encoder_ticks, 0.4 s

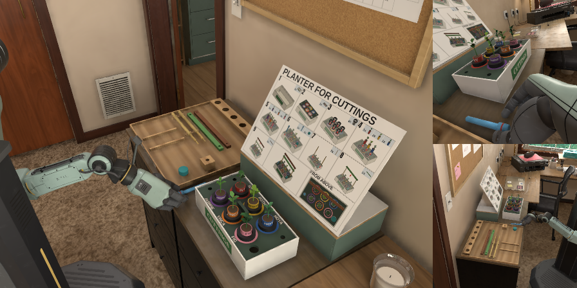R joints 79 -21 129 -10 -57 77, 167 -428 781, 54 -47 -69, -72 -69 -9, 14, tips 20 33 148, 20 80 150, 8 53 90, -13 48 80. Torso joints 546. Base. Camera -651 -656 1604, 79 10 -60, 11 -99 -2
2949,1815,3516,1932,1399,2919,14,20,33,148,20,80,150,8,53,90,-13,48,80,546,0,0,2048

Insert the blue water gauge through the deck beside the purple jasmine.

2935,1810,3510,1897,1415,2929,15,20,33,148,20,80,150,8,53,90,-13,48,79,546,0,0,2048
